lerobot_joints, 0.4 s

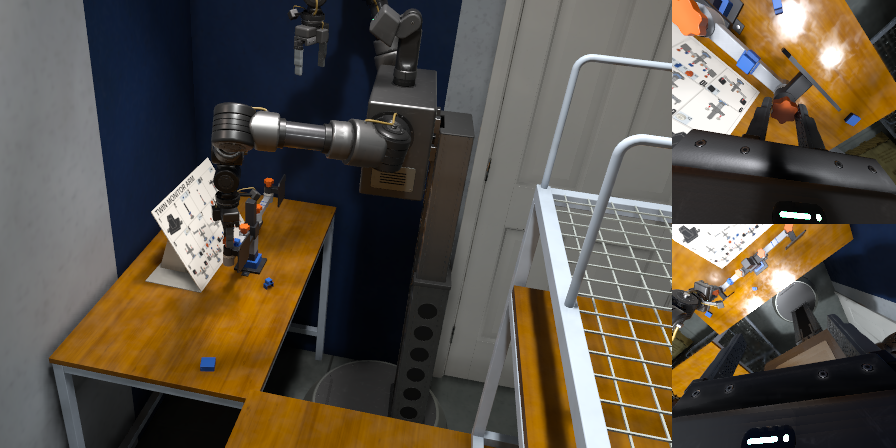R joints 159 15 -104 112 -62 63 -141, 330 -80 1481, 0 0 -100, -40 -92 0, 110. L joints 102 22 -131 105 -52 2 -164, 498 205 1025, 0 -1 -100, -44 90 -1, 32. Torso joints 915. Base. Camera 34 1718 2013, 9 -86 -50, -99 -14 7
{"right_j1.pos": 159.1, "right_j2.pos": 14.7, "right_j3.pos": -104.4, "right_j4.pos": 112.2, "right_j5.pos": -62.0, "right_j6.pos": 62.8, "right_j7.pos": -140.8, "right_grip.pos": 100, "left_j1.pos": 101.7, "left_j2.pos": 21.9, "left_j3.pos": -131.1, "left_j4.pos": 104.7, "left_j5.pos": -51.7, "left_j6.pos": 1.9, "left_j7.pos": -164.4, "left_grip.pos": 29, "t1.pos": 914.6, "forward.pos": 0.0, "left.pos": 0.0, "turn_left.pos": 0.0}

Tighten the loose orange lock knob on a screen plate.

{"right_j1.pos": 159.1, "right_j2.pos": 14.7, "right_j3.pos": -104.4, "right_j4.pos": 112.2, "right_j5.pos": -62.0, "right_j6.pos": 62.8, "right_j7.pos": -140.8, "right_grip.pos": 100, "left_j1.pos": 101.7, "left_j2.pos": 21.9, "left_j3.pos": -131.1, "left_j4.pos": 104.9, "left_j5.pos": -51.7, "left_j6.pos": 1.8, "left_j7.pos": -164.3, "left_grip.pos": 40, "t1.pos": 914.6, "forward.pos": 0.0, "left.pos": 0.0, "turn_left.pos": 0.0}
